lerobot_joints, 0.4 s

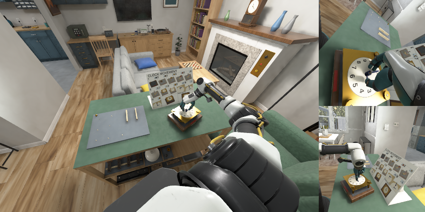R joints 7 64 76 99 -79 -74, 378 -533 104, 0 -1 -100, 53 85 0, 30, tips 14 24 124, 23 69 125, 6 69 125, -10 40 66, -21 39 59. Torso joints 444. Base. Head -35 46. Camera 56 -54 698, 57 -40 -72, -58 -81 0
{"j1.pos": 6.8, "j2.pos": 64.5, "j3.pos": 75.7, "j4.pos": 98.5, "j5.pos": -78.8, "j6.pos": -74.1, "grip.pos": 31, "thumb_x.pos": 14.5, "thumb_y.pos": 24.4, "thumb_z.pos": 124.2, "index_x.pos": 23.4, "index_y.pos": 69.0, "index_z.pos": 125.4, "middle_x.pos": 5.8, "middle_y.pos": 69.0, "middle_z.pos": 124.9, "ring_x.pos": -9.6, "ring_y.pos": 39.8, "ring_z.pos": 66.0, "little_x.pos": -21.5, "little_y.pos": 38.9, "little_z.pos": 59.4, "t1.pos": 444.0, "forward.pos": 0.0, "left.pos": 0.0, "turn_left.pos": 0.0, "pan.pos": -35.5, "tilt.pos": 45.8}

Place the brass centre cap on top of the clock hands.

{"j1.pos": 3.2, "j2.pos": 66.7, "j3.pos": 78.1, "j4.pos": 100.7, "j5.pos": -73.7, "j6.pos": -70.3, "grip.pos": 31, "thumb_x.pos": 14.4, "thumb_y.pos": 24.5, "thumb_z.pos": 124.2, "index_x.pos": 23.1, "index_y.pos": 69.6, "index_z.pos": 125.3, "middle_x.pos": 5.8, "middle_y.pos": 69.9, "middle_z.pos": 124.9, "ring_x.pos": -9.6, "ring_y.pos": 39.9, "ring_z.pos": 66.1, "little_x.pos": -21.4, "little_y.pos": 39.0, "little_z.pos": 59.4, "t1.pos": 444.0, "forward.pos": 0.1, "left.pos": -0.1, "turn_left.pos": 0.0, "pan.pos": -35.4, "tilt.pos": 45.8}
